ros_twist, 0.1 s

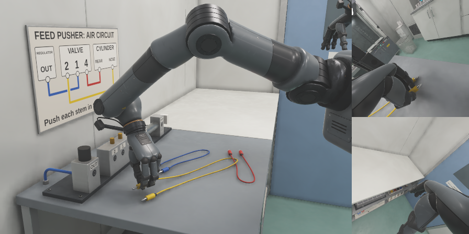R 536 -150 379, 0 0 -100, 100 0 0, 96, tips 17 -13 122, 29 106 124, 6 107 125, -18 107 121. L 157 630 34, 2 2 -100, 84 54 2, 6, tips 17 -37 122, 25 -60 124, 6 -58 124, -13 -41 58. Base. Camera -625 645 430, 96 -13 -26, -13 -99 0

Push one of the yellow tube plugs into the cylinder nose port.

right_twist: {linear: {x: 0.000, y: 0.000, z: 0.000}, angular: {x: 0.00, y: 0.00, z: 0.00}}
right_gripper: {position: 0.096}
right_thumb: {thumb_x: 0.000, thumb_y: 0.000, thumb_z: 0.000}
right_index: {index_x: 0.000, index_y: 0.000, index_z: 0.000}
right_middle: {middle_x: 0.000, middle_y: 0.000, middle_z: 0.000}
right_ring: {ring_x: 0.000, ring_y: 0.000, ring_z: 0.000}
left_twist: {linear: {x: 0.118, y: -0.062, z: 0.130}, angular: {x: 0.09, y: -0.17, z: -0.31}}
left_gripper: {position: 0.000}
left_thumb: {thumb_x: 0.000, thumb_y: 0.000, thumb_z: 0.000}
left_index: {index_x: 0.000, index_y: 0.000, index_z: 0.000}
left_middle: {middle_x: 0.000, middle_y: 0.000, middle_z: 0.000}
left_ring: {ring_x: 0.000, ring_y: 0.000, ring_z: 0.000}
cmd_vel: {linear: {x: 0.000, y: 0.000}, angular: {z: 0.00}}
